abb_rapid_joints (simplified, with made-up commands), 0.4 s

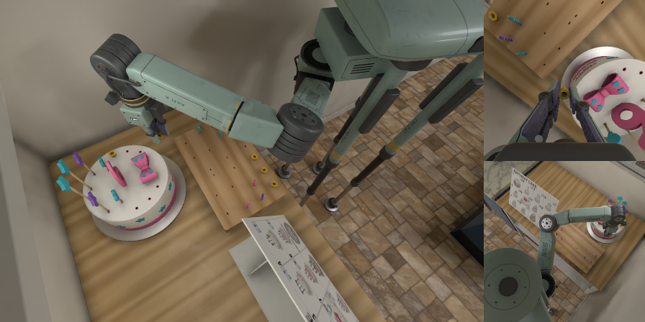R joints -64 114 76 89 65 103 -8, 714 126 1030, -1 -1 -100, 38 92 -1, 17. Torso joints 609. Base. Camera 553 539 1591, -9 -46 -88, -99 16 1
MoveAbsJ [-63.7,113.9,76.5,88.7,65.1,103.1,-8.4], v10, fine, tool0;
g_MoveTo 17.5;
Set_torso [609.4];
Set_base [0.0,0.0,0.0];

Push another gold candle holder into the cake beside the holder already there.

MoveAbsJ [-50.4,113.8,82.7,68.6,70.3,104.7,0.1], v300, fine, tool0;
g_MoveTo 9.5;
Set_base [0.1,0.0,0.0];
